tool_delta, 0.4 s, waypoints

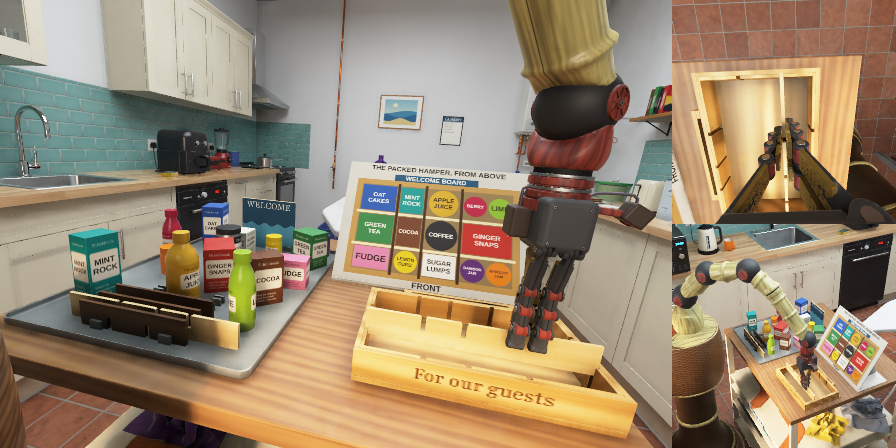R 258 212 369, 0 100 0, -22 0 -98, 4. Base. Camera 288, 1 22 97, 100 -7 0

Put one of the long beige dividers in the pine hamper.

R500501504500500500496 B500500500
